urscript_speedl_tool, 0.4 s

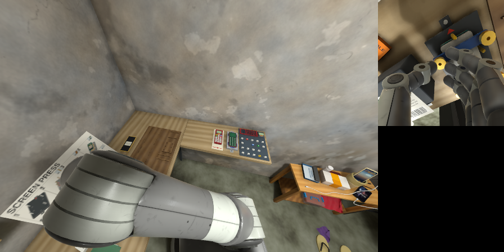R -348 750 212, 2 100 2, 73 -3 69, 13, tips 0 -19 176, 30 16 178, 0 17 178, -30 17 178. Base. Camera 831, 0 74 67, 100 0 0

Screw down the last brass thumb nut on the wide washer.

speedl(in_tool([0.003, -0.001, 0.001, 0.00, 0.07, -2.03]), a=5)
rq_move(235)
set_thumb([0.000, 0.000, 0.000])
set_index([0.000, 0.000, 0.000])
set_middle([0.000, 0.000, 0.000])
set_ring([0.000, 0.000, 0.000])
set_base([0.000, 0.000, 0.000])
